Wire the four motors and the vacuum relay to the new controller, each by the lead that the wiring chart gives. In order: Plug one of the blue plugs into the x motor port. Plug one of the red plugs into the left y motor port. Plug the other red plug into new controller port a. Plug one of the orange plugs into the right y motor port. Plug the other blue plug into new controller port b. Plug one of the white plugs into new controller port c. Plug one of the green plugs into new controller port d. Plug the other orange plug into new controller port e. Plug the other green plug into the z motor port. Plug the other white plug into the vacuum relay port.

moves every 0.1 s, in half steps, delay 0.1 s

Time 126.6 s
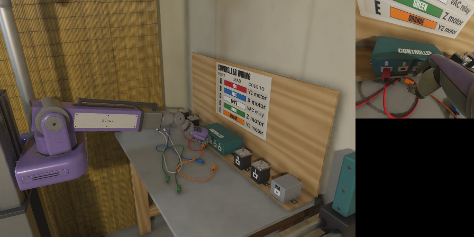C523 R534668563513593536599492486008t515528622i515566623m506536587r492531578l482532570e479618533

R499524498
R499514498
hold
R499500498
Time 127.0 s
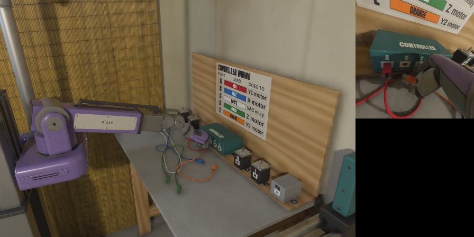C523 R534673563512593536599493485008t515528622i515566623m506536587r492531578l482532570e479622534

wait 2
Rt500504500i501496499
Rt500505500i501495499
Rt500505500i500497500
Rt500504500i500502500
Rt500504500i500502500
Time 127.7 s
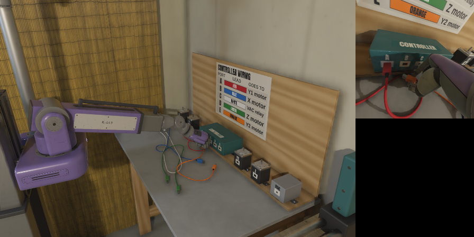C523 R534673563512593536599493485002t515533622i516563622m506536587r492531578l482532570e479622534

Rt499504500i500498500
Ri500499500
Rt500499500
Rt500506498i500498500
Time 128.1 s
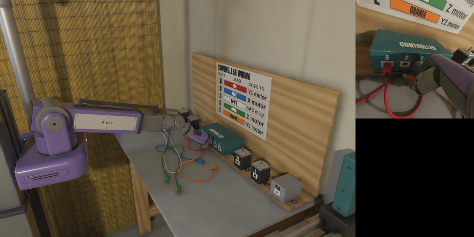C523 R534673563512593536599493485000t515536622i516564622m506536587r492531578l482532570e479622534

R498498501t501514495i501489498m500499496r500499496l501500498
Rt502520492i503482495m501498496l501499496
Rt502515495i502487497m501498496r500499496l502499496
Rt501510497i501493498m500498496r500499496l502499496
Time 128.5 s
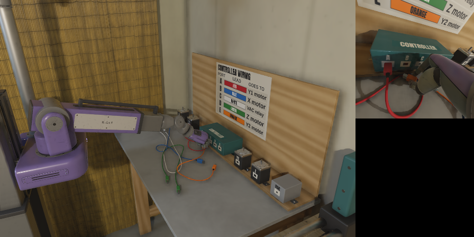C523 R534673563512593536599493485000t515539621i516562622m506535584r492530575l483531567e479622534

Ri501492498m500498496r500499496l501499496
Rm500498496r500499496l501499496
Rm500499496r500499496l501500496
Rm500499496r500499496
Rm500499496r500499496l500500498
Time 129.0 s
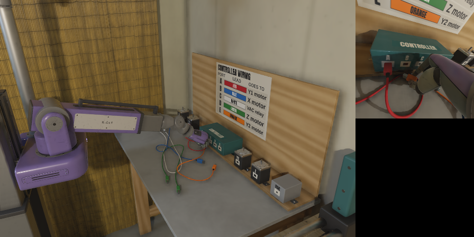C523 R534673563512593536599493485000t515539622i516563622m506534580r492529570l484530560e479622534

R499496498m500499496r500499496l500500498
R499492498m500499496r500500496
R499482496m501499496l500501499
R499472496m501499496r500500497
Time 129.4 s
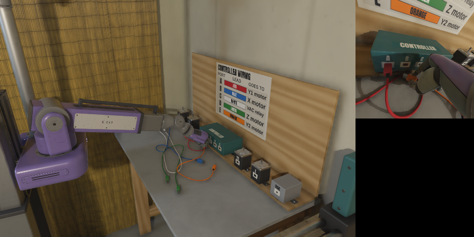C523 R534672563512593536599493485000t515539622i516563622m506533575r492528566l484530557e479622534

R499464498
R499462498m500500497r500501498
R500468500
R499478498
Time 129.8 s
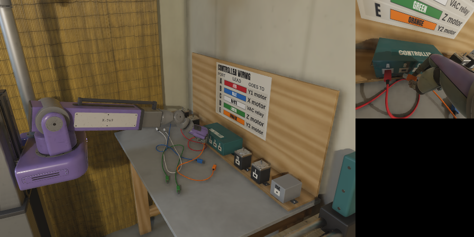C523 R534665563512593536599493485000t515539622i516563622m507532571r492529565l483531557e479616534

R499490498
hold
hold
R486486479503502501500
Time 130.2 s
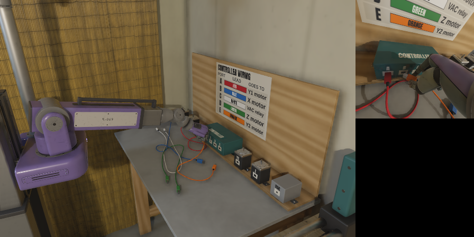C523 R534663563512593536599493485000t515539622i516563622m507532571r492529565l483531557e479614534

R477476457506508504500
R483466434514520516500
R501464417522534528500
R518470411529540536500t501511496i501490498r499500498
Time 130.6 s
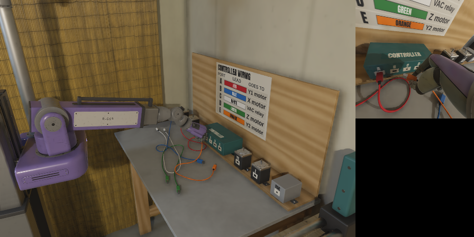C523 R531658554509591542597502475000t515539622i516563622m507532571r492529565l483531557e476610527

R528480414530540538500t502513495i502488497
R531490419531538540500t501514494i502485496
R529498420533538541500t502516494i503483496m500500499
R528500423536534543500t502518492i503482495
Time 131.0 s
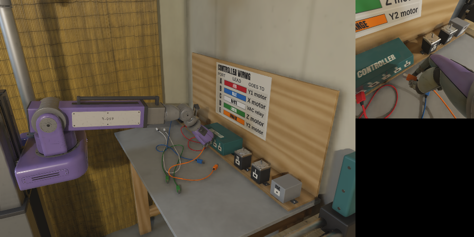C523 R536655537499580560580536453000t515540622i516563622m507532571r492529564l483531557e486603512

R526500423536532543500t503520491i503480494
R526500423536530543500
R523502424538526542500
R522506423542524541500
